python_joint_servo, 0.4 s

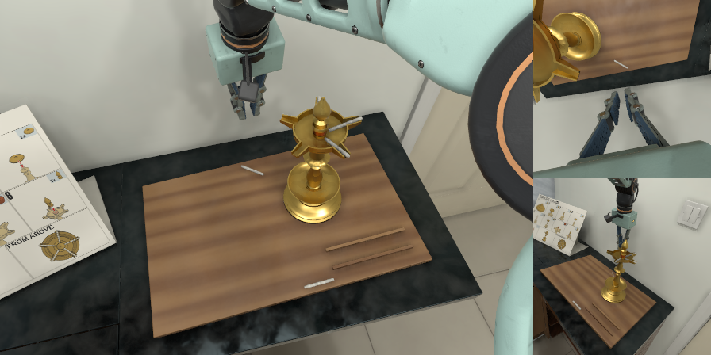R joints 12 40 36 75 -27 58 15, 664 110 199, 24 5 -97, -19 98 0, 14. Torso joints 337. Base. Camera 206 119 657, 55 -4 -83, -14 -99 -5
arm.servo_j([0.208, 0.697, 0.624, 1.316, -0.473, 1.020, 0.267])
arm.gripper.move(0.014)
torso.move(0.337)
base.move(0.000, 0.000, 0.000)

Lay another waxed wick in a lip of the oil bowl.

arm.servo_j([0.125, 0.990, 0.664, 1.115, -0.564, 1.130, -0.215])
